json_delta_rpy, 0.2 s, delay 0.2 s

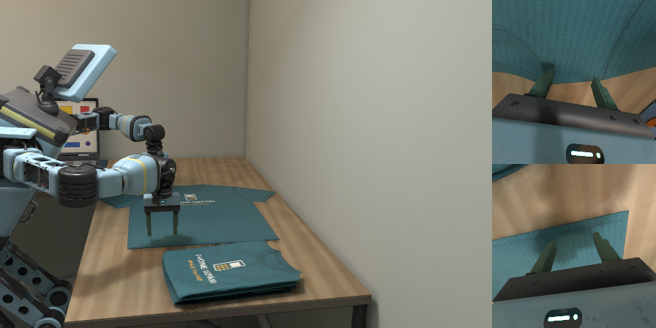R 502 -304 845, 0 0 -100, -100 -1 0, 70. L 505 303 848, 1 0 -100, -100 -1 -1, 70. Base. Camera 435 -1766 1425, 22 95 -24, 98 -22 3

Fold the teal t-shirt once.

{"right": {"position": {"x": 0.8, "y": -0.8, "z": -4.5}}, "left": {"position": {"x": 0.3, "y": 0.9, "z": -5.0}}}
